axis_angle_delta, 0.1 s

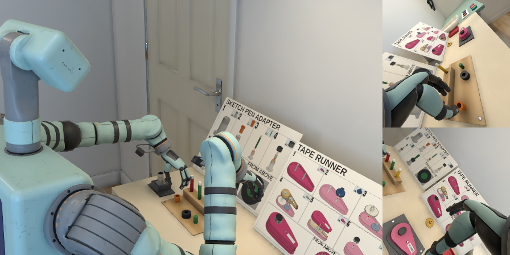R 499 -132 225, 0 0 -100, 100 0 0, 81, tips 13 -10 103, 18 89 104, 3 90 105. L 603 255 77, -1 -1 -100, -41 91 0, 31, tips 12 -18 104, 18 -61 105, 3 -62 105. Camera -273 -811 851, 61 69 -38, 75 -66 0

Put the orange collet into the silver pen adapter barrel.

right position: 0.0 0.0 0.0; rotation: 0.87 0.39 0.30 0.1; thumb: 0.0 0.0 0.0
left position: 0.5 0.1 -1.7; rotation: 0.41 -0.38 -0.83 0.9; gripper: 3.1; thumb: 0.0 0.0 0.0; index: 0.0 -0.1 0.0; middle: 0.0 0.0 -0.1
